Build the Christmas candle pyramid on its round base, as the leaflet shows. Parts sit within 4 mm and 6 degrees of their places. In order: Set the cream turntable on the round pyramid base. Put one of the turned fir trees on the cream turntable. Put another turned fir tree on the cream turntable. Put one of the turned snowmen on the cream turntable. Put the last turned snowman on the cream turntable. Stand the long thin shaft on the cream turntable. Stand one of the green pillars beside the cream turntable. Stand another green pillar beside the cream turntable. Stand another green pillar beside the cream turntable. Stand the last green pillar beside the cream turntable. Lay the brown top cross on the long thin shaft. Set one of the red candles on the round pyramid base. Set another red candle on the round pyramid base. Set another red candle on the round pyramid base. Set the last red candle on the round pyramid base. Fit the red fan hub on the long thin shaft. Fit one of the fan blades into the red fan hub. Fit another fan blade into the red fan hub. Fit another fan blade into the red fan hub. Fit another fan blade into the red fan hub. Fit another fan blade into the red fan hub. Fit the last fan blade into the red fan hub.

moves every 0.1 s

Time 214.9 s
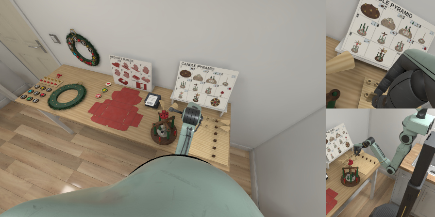C553 R536665363491599513553494584000t520546648i522564650m508554576r487552567e510662262

R454475502499501500500
R454477503499501500500
R457482503
R467492503499500500500
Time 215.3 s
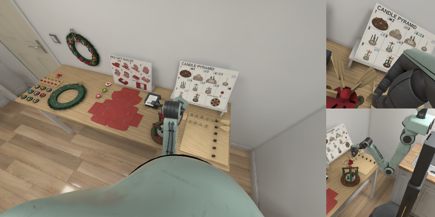C553 R517655364492599512555494583000t520546648i522564650m508554576r487552567e506661268

R479502502
R490504501
hold
hold
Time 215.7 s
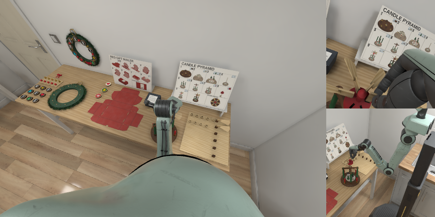C553 R511656364492599512555495583000t520546648i522564650m508554576r487552567e504661269

hold
R500501500500498499500
R500502500500496499500
R501503500500496499500
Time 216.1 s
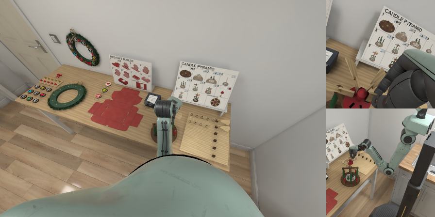C553 R511656364492599511553494585000t520546648i522564650m508554576r487552567e505661268

hold
R500502500
R500503500
R500503500
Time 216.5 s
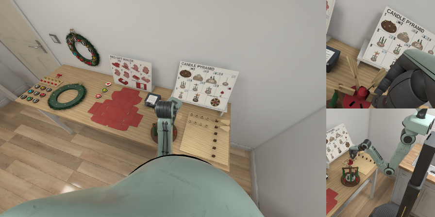C553 R511658364493599511551494586000t520546648i522564650m508554576r487552567e505662267

R500502500t503510497
hold
R500501500
hold
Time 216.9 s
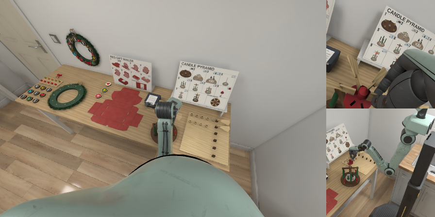C553 R511658364493599511551494586000t520546648i522564650m508554576r487552567e505662266

R500500500
hold
R501502500500500501500
R501505500499499502500
R501506500498498502500
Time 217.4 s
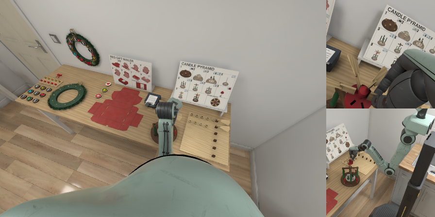C553 R511659364491599511551495586000t520546648i522564650m508554576r487552567e505662266

R501505501498498501500
R501503502499494500500
R501501503500489500500
R501500503501485501500
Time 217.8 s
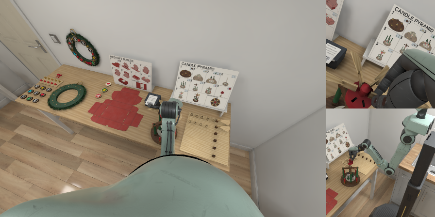C553 R512661365490599508542497591000t520546648i522564650m508554576r487552567e506662266

R501500504502484501500
R501500504502483501500
R501500504502483501500
R501500504502483501500
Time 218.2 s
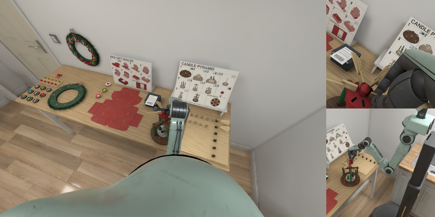C553 R512661367486599507518495598000t520546648i522564650m508554576r487552567e508661267

R500500504501483501500
R500501503501483502500
R500501504501483502500
R500500505501483501500
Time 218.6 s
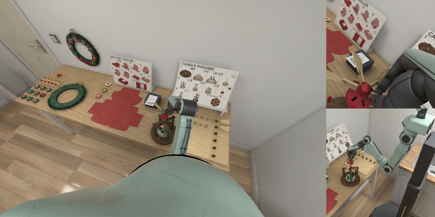C553 R512661368483598505491494599000t520546648i522564650m508554576r487552567e512660271

R499500505500483500500
R499500505500483500500
R498500505500482501500
R498500505500483501500
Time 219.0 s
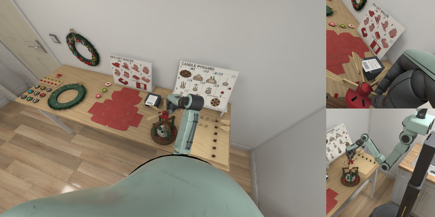C553 R511661370482598500465493593000t520546648i522564650m508554576r487552567e515658278

R497500504500484500500t501510497
R497500503500485500500
R498500503500488500500
R499500502500494500500
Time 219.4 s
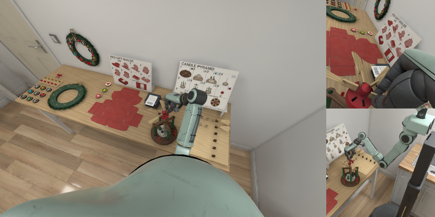C553 R510661372482598496445493583000t520546648i522563650m508554576r487552567e518655284

hold
hold
Rt501508498i501492498
R499500499t500503499i500497499
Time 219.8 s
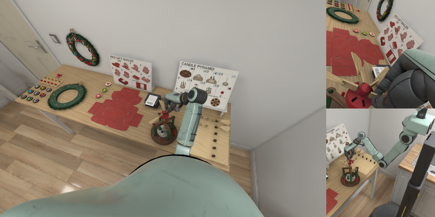C553 R510661372482598496444493583000t520546648i522564651m508554576r487552567e518655285

Rt500499500i500500499
Ri500501500
Rt500500499i499506501
Ri499504500
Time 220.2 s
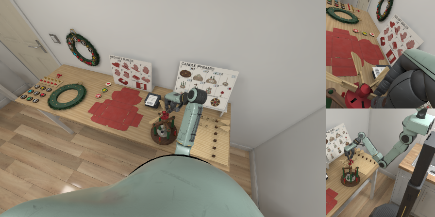C553 R510661372482598496444493583000t519542649i522562650m508554576r487552567e518655284

Rt500499499i498510501
Rt500495500i498513499m500499504r500498503
Rt501494500i499513498m500500507r500497507
R500499500t500497500i499507498m500500507r500497508
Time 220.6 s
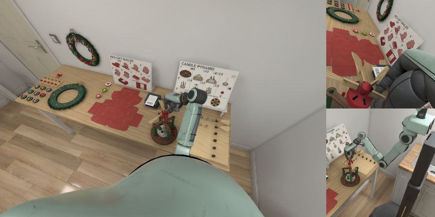C553 R510661372482598496444493583005t520539648i521572650m508553580r487550570e518655284

R500493500t500500501i500502500m500500504r500498508
R500486500t500502500i500499501m500500503r500499506
R500480500t500502500m500500503r500500504
R502480500
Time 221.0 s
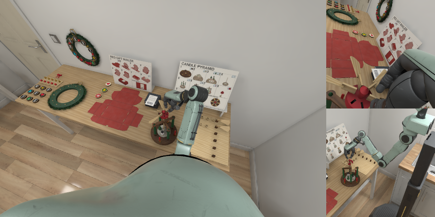C553 R510656372482598496444493583006t520539648i521574650m508553585r487548579e519654287

R513491500499503500500i500499500m500500503
R527504501499507500500t500498500i500501500
R540513501500511501500m500500502
R548517501500514501500m500500502
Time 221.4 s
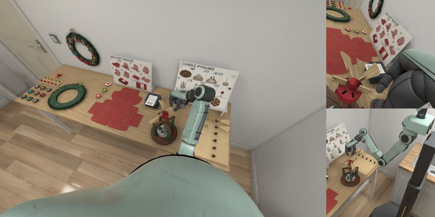C553 R520656372481598498453493588007t520538648i521574650m508553588r487548580e523654286

R552518501499515500500m500499502
R552519501499515500500
R551520501500515500500
R551520501500515499500
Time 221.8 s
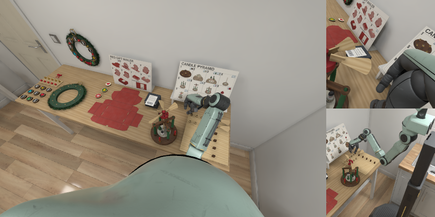C553 R543664373479598501474494596007t520537648i521575650m508553590r487548580e528654282

R551520501500515499500
R551520502500515499500
R551521502500515499500
R550522502500515499500
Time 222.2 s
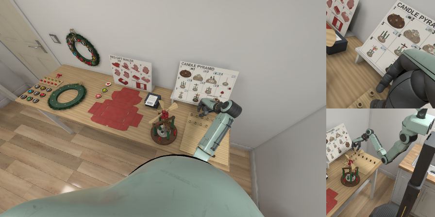C553 R565673373480598505496494600007t520537648i521575650m508553590r487548580e533654280

R549524501500515499500
R549524501500515500500
R549525501500515500500
R547527501500515499500
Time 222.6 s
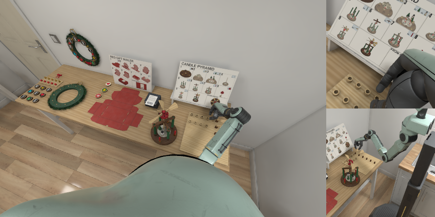C553 R587684374480598508518495598007t520537648i521575650m508553590r487548580e539652280

R545530502500514499500
R543533502500514499500
R539537502500513499500
R533540501501512499500
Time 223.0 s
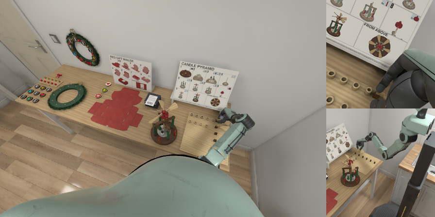C553 R606698374481598512538496592007t520537648i521575650m508553590r487548580e545649281

R521537501501509499500
R510530500500506499500
R503517500
hold
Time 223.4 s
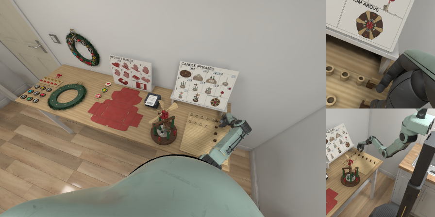C553 R612711374482597514546496588007t520537648i521575650m508553590r487548580e548647282

hold
hold
R500507500500501499500
R499515499t500501500i500499500
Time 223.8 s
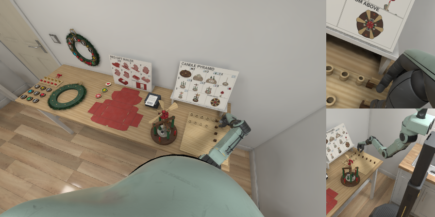C553 R612712374484598514547495588007t520537648i521575650m508553590r487548580e547647282

R499517499t500504500i500495500
R500514499
R500507500t500504500i501495500
R500502500t500504500i501495500
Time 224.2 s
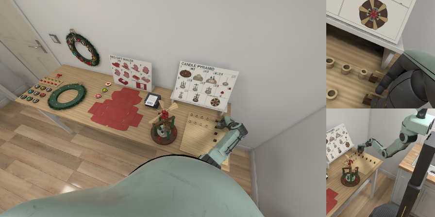C553 R612718374484598514547495588001t520541648i521570650m508553590r487548580e548647282

Ri501495500
Rt499503500i500495500
Rt499504500i500495500
Rt500504500
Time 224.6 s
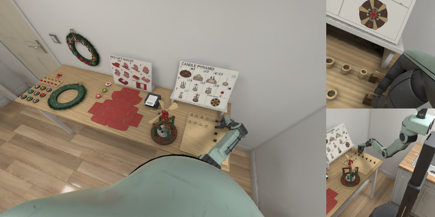C553 R612718374484598514547495588000t519544649i522565651m508553590r487548580e548647282

Rt501502499i501496498
R499499500t501505498i501493497m500500497r500500498
R499495500t501509497i502490496m500499496r500500496
R500491500t501510497
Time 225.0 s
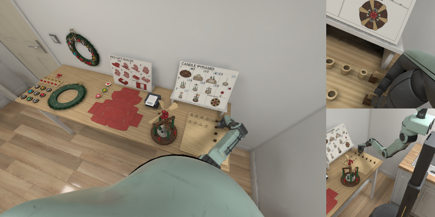C553 R612717374484598514547495588000t520545648i522563650m508552587r487548578e547647282

R500488500m500500496r500500496
R500488500m500500496r500500497
R500492500m500500496r500500497
Rm500500496r500501497
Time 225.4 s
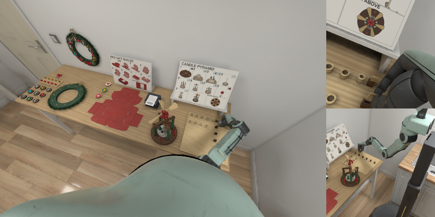C553 R612713374484598514547495588000t520546648i523564650m508552582r487549573e547648282

hold
Rm500500496r500501497
R498498500
R489492499m500501497r500501497
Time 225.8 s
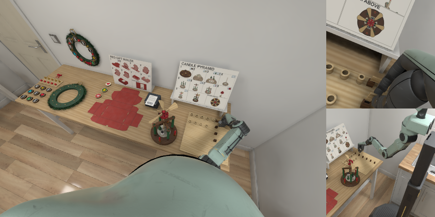C553 R612712374484598514547495588000t520546648i523564650m508552578r487550570e546648281

R478486498500501500500
R468479497
R461474496499500500500m500501499r500501499
R457472496498500500500
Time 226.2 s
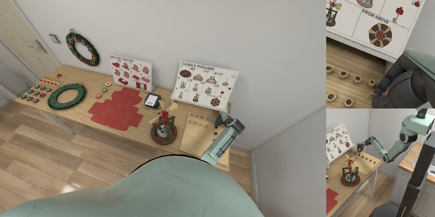C553 R599704373485598514548495588000t520546648i523564650m508553576r487551568e536654276

R456472496498501500500
R455471496
R455471496499500500500
R454471496498500500500
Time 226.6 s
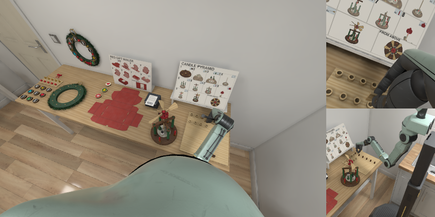C553 R580691371486598512549496587000t520546648i523564650m508554576r487551567e525659270

R454471496498501501500
R454471497498501501500
R454472496
R454471496498500500500
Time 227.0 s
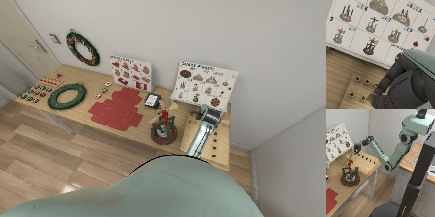C553 R559678369487599511551498586000t520546648i523564650m508554576r487551567e517661267

R454472496
R453472496498500500500
R453473497498501501500
R453474497498501501500
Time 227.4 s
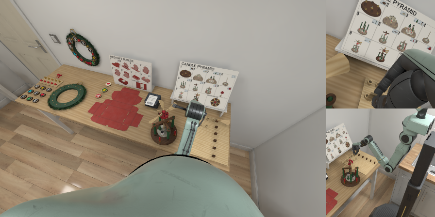C553 R539666367487599509552499585000t520546648i523564650m508554576r487551567e512661268

R452474497
R452476496498500500500
R453480496
R462491497498500501500
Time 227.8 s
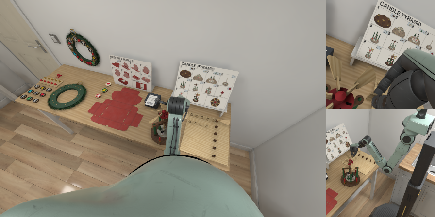C553 R518656365488599507553500585000t520546648i523564650m508554576r487551567e507660272

R475501499
R488504500
hold
R500500500
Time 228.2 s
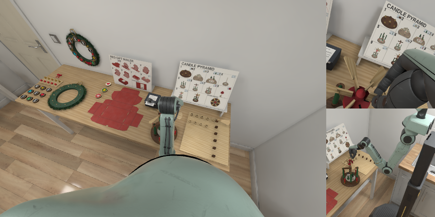C553 R512656364488599506553501585000t520546648i523564650m508554576r487551567e505660272

hold
hold
R499501501499499499500t502509497
R498501502499498497500
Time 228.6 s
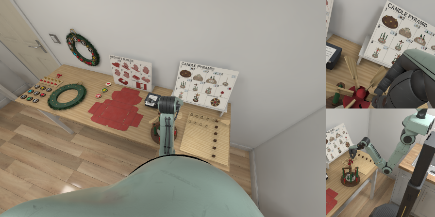C553 R511657365488599505552502585000t520546648i523564650m508554576r487551567e505660272

R498501501
R499502500499500499500
R500502500
R500502500500500500500
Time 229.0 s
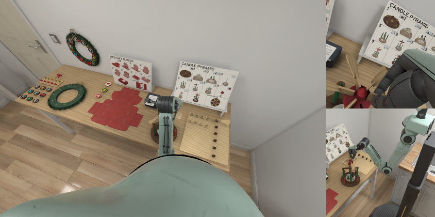C553 R511657365490599504552502586000t520546648i523564650m508554576r487551567e505660273

R500503500
R500503499
R500502499
hold
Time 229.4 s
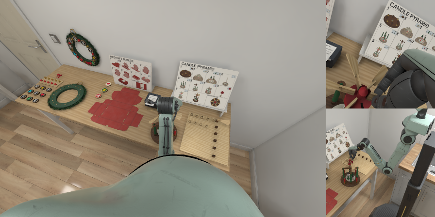C553 R511658365490599504552501586000t520546648i523564650m508554576r487551567e505660272

hold
hold
hold
R500502500
R500505500500499500500
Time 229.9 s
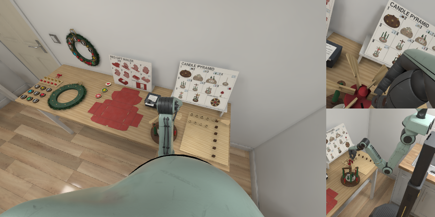C553 R511659365490599504552502586000t520546648i523564650m508554576r487551567e505661271

R500506500
R501505500501498500500
R501503501501493500500
R501501503501488500500
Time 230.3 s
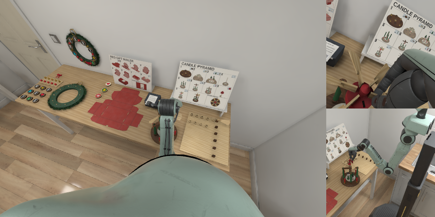C553 R511661365490599504547501588000t520546648i523564650m508554576r487551567e506661269

R502500504501484501500
R501500505501482501500
R501500505502481502500
R501500504502481502500
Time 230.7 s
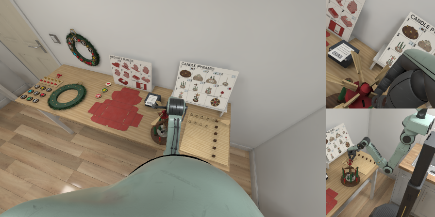C553 R511661367487599503522500598000t520546648i523564650m508554576r487551567e508661270

R501501504502481502500
R501501505501481502500
R500500505501482502500
R499500505501482501500
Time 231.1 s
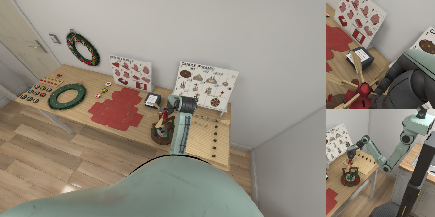C553 R512661369484599501493498600000t520546648i523564650m508554576r487551567e512660274

R499501505500481501500
R498500505500481501500
R498500505500481500500
R497500505500481500500
